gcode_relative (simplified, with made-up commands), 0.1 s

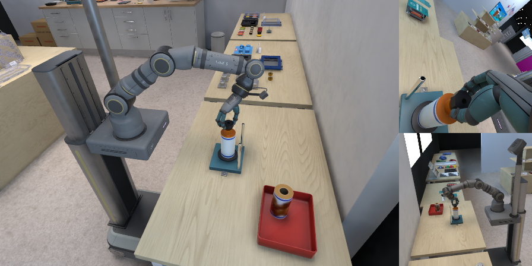R 505 -12 190, 0 0 -100, -76 -66 0, 32, tips 14 17 104, 19 62 105, 3 61 106. Base. Camera 591 -701 708, -22 75 -63, 97 23 -6

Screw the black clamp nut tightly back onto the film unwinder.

G91 G1 X0.0 Y0.0 Z0.0 A0.0 B0.0 C0.0 S17.0
M100 (thumb) -2.4 -19.8 9.3
M100 (index) 1.2 14.1 5.4
M100 (middle) -0.6 8.6 3.3
